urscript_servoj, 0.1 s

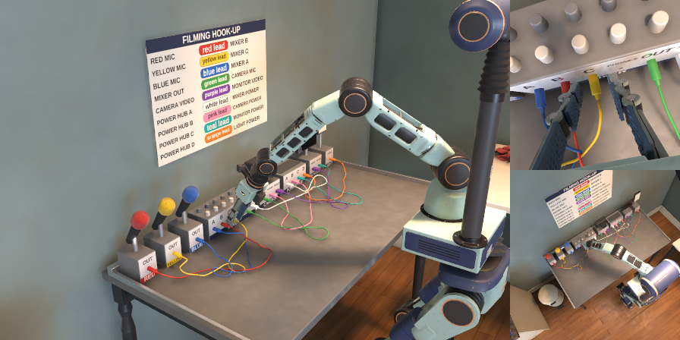R joints -35 48 -14 89 -13 17 40, 672 241 56, 51 0 -86, 0 -100 0, 40. Torso joints 334. Base. Camera -370 1453 899, 57 -73 -39, -79 -61 -3
servoj([-0.6162, 0.8426, -0.2415, 1.5528, -0.2283, 0.2923, 0.7006])
rq_move(182)
set_torso([0.334])
set_base([0.000, 0.000, 0.0000])

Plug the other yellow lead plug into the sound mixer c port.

servoj([-0.6224, 0.8220, -0.2447, 1.5693, -0.2291, 0.2967, 0.7007])
set_base([0.000, 0.000, -0.0003])
